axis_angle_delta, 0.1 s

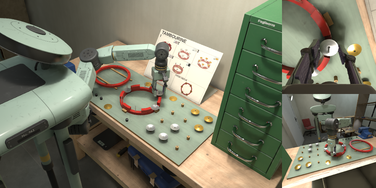R 729 -35 62, 0 0 -100, 87 -49 0, 43. Base. Camera -160 -754 929, 57 55 -62, 70 -71 1

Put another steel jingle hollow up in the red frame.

position: -0.1 0.1 -1.1; gripper: 4.0
base: 0.0 0.0 0.0
